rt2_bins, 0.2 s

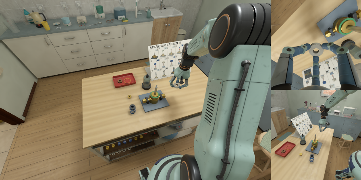R 446 -231 985, 0 -1 -100, 91 41 0, 36, tips 0 -25 146, 24 13 146, -22 13 146. Base. Camera 43 188 1553, 60 -19 -77, -30 -96 0

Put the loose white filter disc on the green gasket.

0 136 163 144 129 129 145 217 128 128 128 128 128 128 128 128 128 128 128 128
